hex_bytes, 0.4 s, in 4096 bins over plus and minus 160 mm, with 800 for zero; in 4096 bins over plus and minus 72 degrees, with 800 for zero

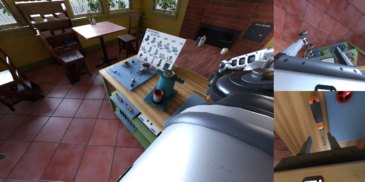R 495 489 461, 10 99 8, -75 13 -65, 52. L -392 340 -3, 0 100 0, -21 0 98, 110. Base. Head -42 47. Camera 1344, 0 73 68, 100 0 0

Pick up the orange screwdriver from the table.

8067FD8017FF8008078668008008008008008000006A2800800800800
